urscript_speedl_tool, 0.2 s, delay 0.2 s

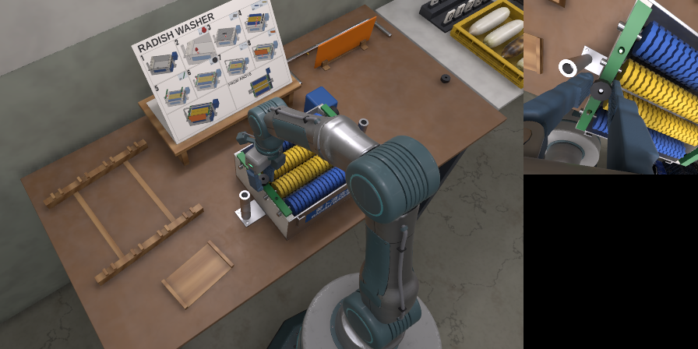R 16 1025 612, -1 100 0, 70 1 71, 29. Base. Camera 1172, 0 86 52, 100 0 0

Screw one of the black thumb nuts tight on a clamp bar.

speedl(in_tool([0.000, 0.000, 0.000, 0.00, 0.00, 0.00]), a=5)
rq_move(145)
set_base([0.000, 0.000, 0.00])
